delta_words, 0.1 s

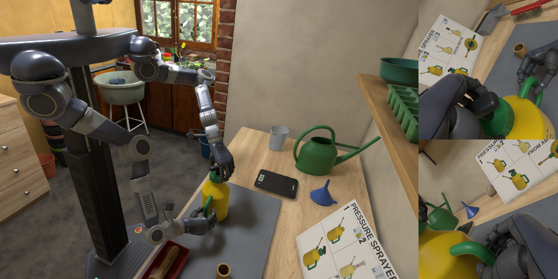R 33 729 653, 41 21 89, 91 0 -42, 19, tips 15 30 124, 21 64 125, 4 63 125, -13 64 121, -28 66 109. L 67 617 745, 0 100 1, -52 -1 85, 56, tips 16 -12 124, 21 -84 125, 4 -82 125, -13 -75 122, -28 -78 109. Base. Camera 855, 3 51 86, 100 -5 0

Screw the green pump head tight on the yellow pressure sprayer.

R near 1 open 1t500500500i500500500m500500500r500500500l500500500 L left 1 down 2 away 1 cw 16 close 15t499484498i500512499m501506499r500500500l500500500 B500500500
